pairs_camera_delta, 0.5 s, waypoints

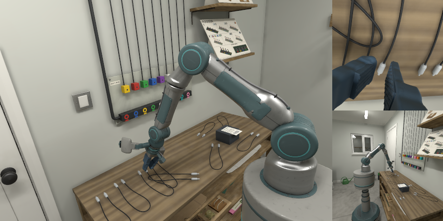R -105 295 1058, -30 79 53, -84 4 -54, 17. Base. Camera 716, -9 -93 -35

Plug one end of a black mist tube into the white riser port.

position x=-38 y=-3 z=+31 rotation rx=+8.9 ry=+1.5 rz=+10.3 | base forward=+0 left=+0 turn_left=+0.0
